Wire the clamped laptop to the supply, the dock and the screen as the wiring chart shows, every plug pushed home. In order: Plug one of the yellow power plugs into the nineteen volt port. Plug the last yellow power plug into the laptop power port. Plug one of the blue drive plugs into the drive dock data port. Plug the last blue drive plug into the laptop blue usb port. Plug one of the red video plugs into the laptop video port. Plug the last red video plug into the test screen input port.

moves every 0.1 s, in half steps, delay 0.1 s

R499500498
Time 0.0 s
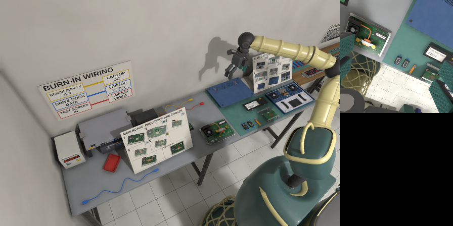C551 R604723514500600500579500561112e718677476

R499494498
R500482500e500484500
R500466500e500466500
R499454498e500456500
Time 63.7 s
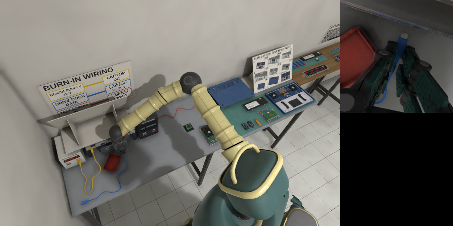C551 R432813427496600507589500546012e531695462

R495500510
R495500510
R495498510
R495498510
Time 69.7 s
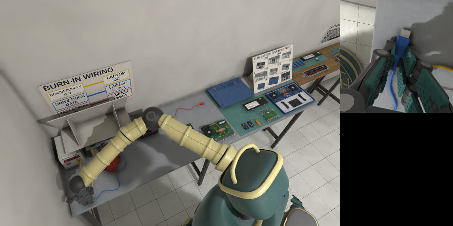C551 R395822352495600498463500593015e485718421

hold
hold
R501476501
R505448506
R510416515500504500500
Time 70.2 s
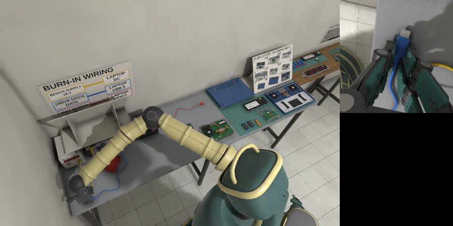C551 R395818352495600498463500593015e485717422

R517402525500512500500
R534410553500532500500
R552438580499552499500e559434558
R560460599499564499500
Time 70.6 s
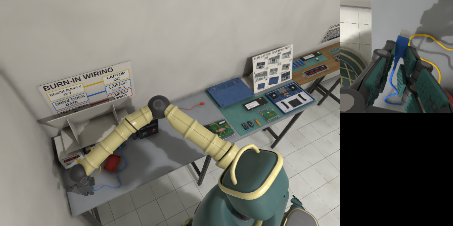C551 R400800360494600499479500598015e492704429

R564476603499570499500
R566484605501574499500
R566484605501574499500
R566482605500572500500
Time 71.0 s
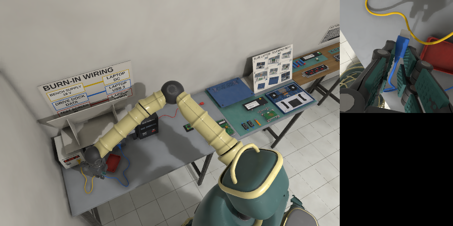C551 R414795382494600502531500595015e508693443

R567482606499574498500
R566484605499574498500
R559486603502570499500e571468536
R539494596502554499500e556480528
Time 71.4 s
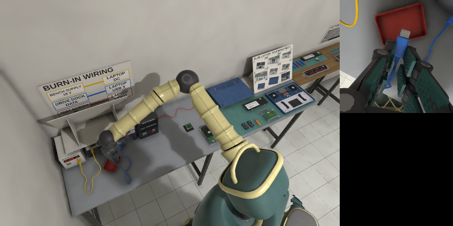C551 R428791405495600504575501566015e526685454

R517502589500538497500
R498510571500522497500
R487512549
R489508523
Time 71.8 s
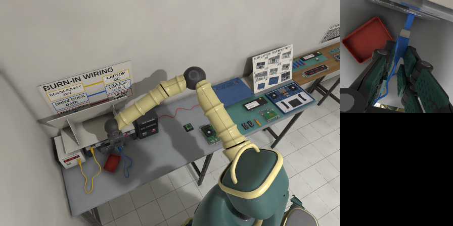C551 R431792422498600505589500545015e535684460

hold
R500498500501500502500
hold
hold
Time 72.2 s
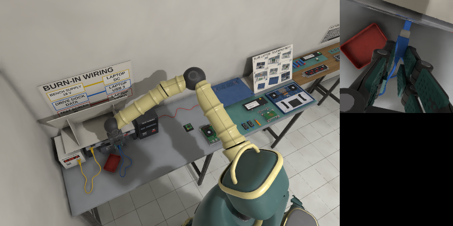C551 R430793424497600506589500545015e534685460

hold
hold
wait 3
R497500500
R493500501
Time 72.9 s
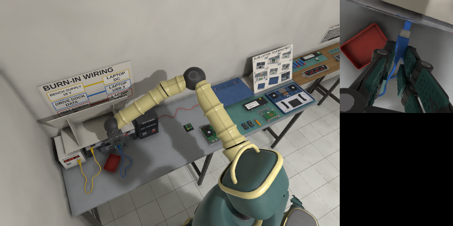C551 R430793424497600506589500545015e534685460

R490498501
R490498504
R494500505
R495500507
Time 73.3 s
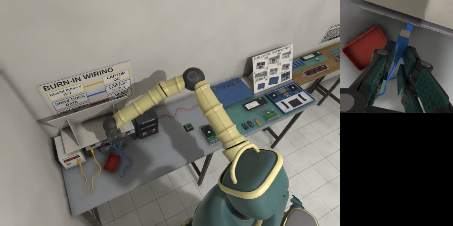C551 R428793425497600506589500545015e533686460

R495500510
R495500510
R495500510
R495498510
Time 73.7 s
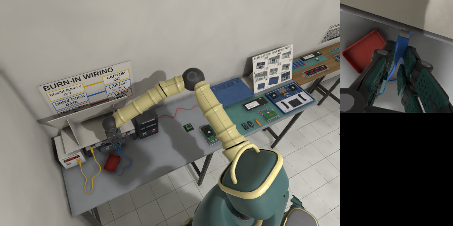C551 R427793426497600506589500545015e533687460

R492500512
R491500514
R489500515
R489500518
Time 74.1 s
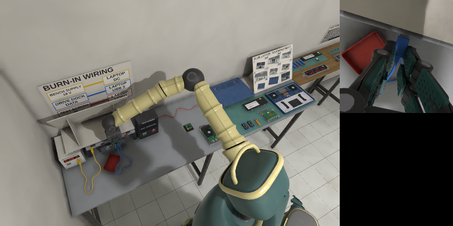C551 R427793428498600505589500545015e533687460

R489500518
R487500519
R498502501501500502500
R497502500
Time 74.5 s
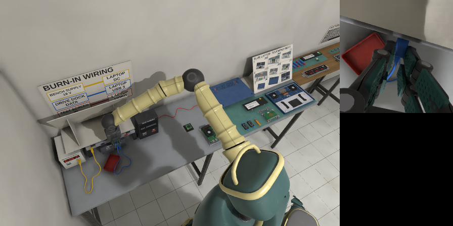C551 R426792429499600504589499545015e533688460

hold
R499500501
hold
hold
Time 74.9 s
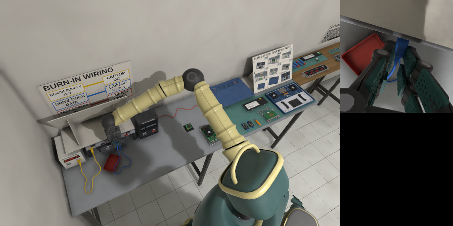C551 R426793428498600505589500545015e533688460

R499500499503500503500
hold
hold
hold
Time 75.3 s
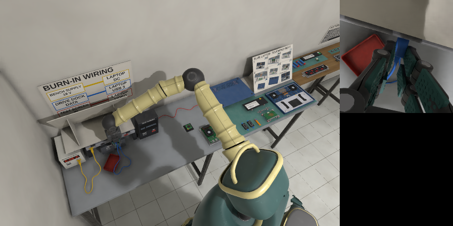C551 R427793428497600506589500545015e533687460

hold
R500498497500500500512
hold
hold
hold
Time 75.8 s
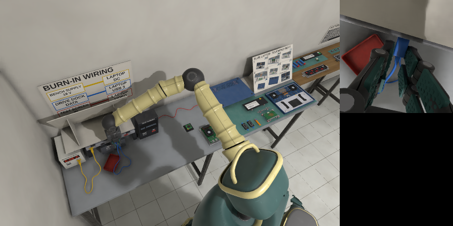C551 R426793428497600506589500545026e533687460

R505492490
R513478475
R537466470500504500500
R569464482500514500500
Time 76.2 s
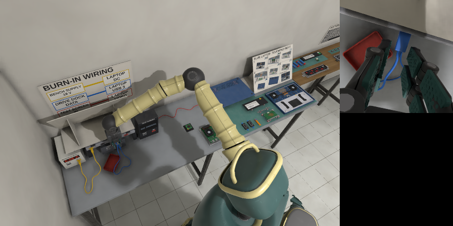C551 R428791426497600506589500545027e534685460

R595472505500524500503
R607486531499530499500
R613496547499532499503
R614500551499534499500
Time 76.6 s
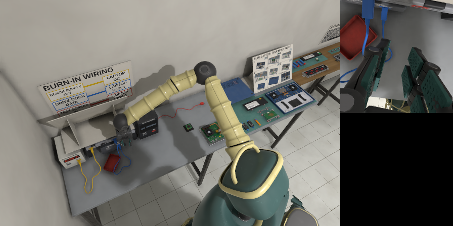C551 R446785426497600507595501530030e549678464

R614500551499534499500
R614500551499534498500
R613500552499534498504
R611502557500534497500
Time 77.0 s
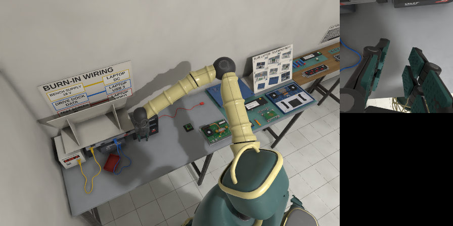C551 R470785437498600506600501506032e574678472

R610506561500534497500
R605510565500534497500
R600514571500532497500
R597516577500532497500
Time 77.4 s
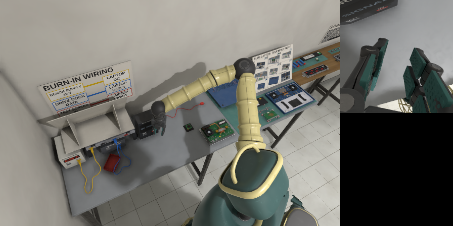C551 R494786450500600506598501481036e601683476

R591520582499532498500
R588524588499532498500
R581528592500530497500
R576530595502530499500
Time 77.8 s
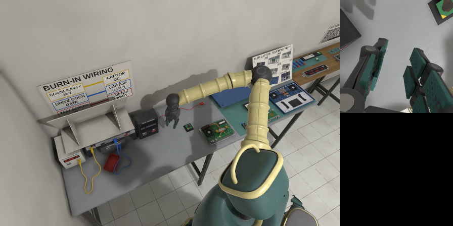C551 R514790467501600504591501459036e627696477

R573530595502528499500
R573532595503528497500
R573534598502530496500
R570532598502530499500
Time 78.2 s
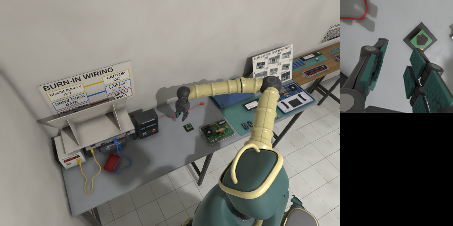C551 R530796488502600504580500441036e645712475

R572530597502528499500
R573532595501528499500
R572532597502528499500
R572532597502528499500
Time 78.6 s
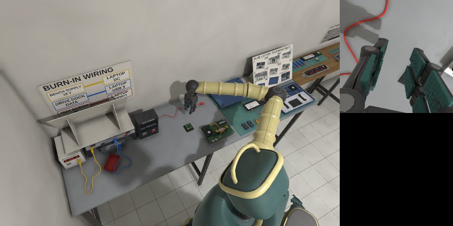C551 R545803509503600503566500425036e657728471

R571530595502528499500
R565528586502526499500
R555522571503522497500
R539516551503516497500
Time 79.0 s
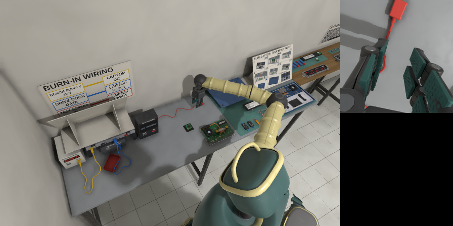C551 R560810529504600501550499413036e661737469

R522506528503510497500
hold
hold
R495494491
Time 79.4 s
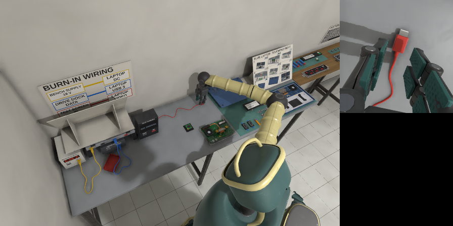C551 R566813537505600501542499409036e662738468

hold
hold
R498496491500500500500
R496496490
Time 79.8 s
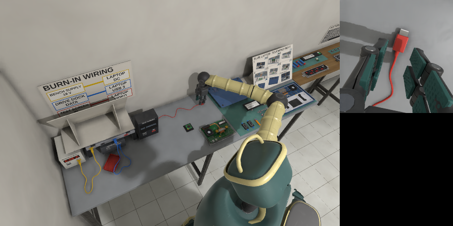C551 R566812537505600502542500409036e662738468

R495496488
R495498491
hold
hold
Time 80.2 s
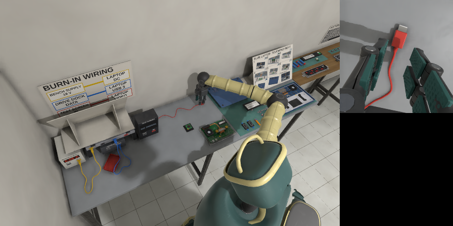C551 R565811536505600502542500409036e662738468

hold
R504518502500504500497
R505536506500506500500
R505544506500506500500
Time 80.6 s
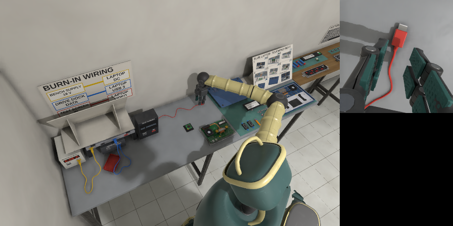C551 R565813536505600502541500409033e662738468

R504540505
R503532500
R503522500
R502512499498500501497
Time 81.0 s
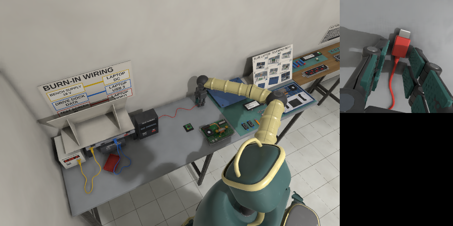C551 R566821537505600502539500408033e660734470

hold
hold
R502506496501500499490
R502506496501500499490
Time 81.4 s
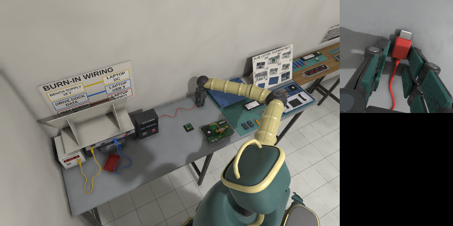C551 R566822537504600501539500408030e659734470

R501506499500500500480
hold
hold
hold
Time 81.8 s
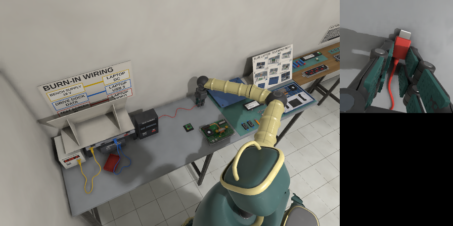C551 R566822537505600502539500408019e660734470

hold
hold
R500482500
R499452499
